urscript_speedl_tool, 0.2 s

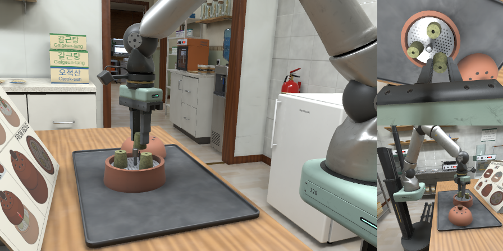R -107 198 724, 0 100 0, -69 0 72, 28. Camera 298, 1 22 98, 100 -5 0

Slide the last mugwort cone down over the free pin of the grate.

speedl(in_tool([-0.001, 0.002, 0.050, 0.00, 0.00, 0.00]), a=5)
rq_move(198)
